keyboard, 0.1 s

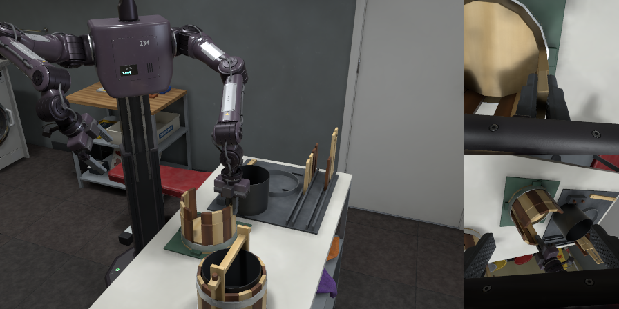R -382 562 1129, 43 82 37, -2 -40 92, 110. L -9 821 1207, 0 100 0, 93 0 -38, 9. Base. Camera 1778, -1 45 89, 100 1 0

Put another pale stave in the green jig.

L> z18
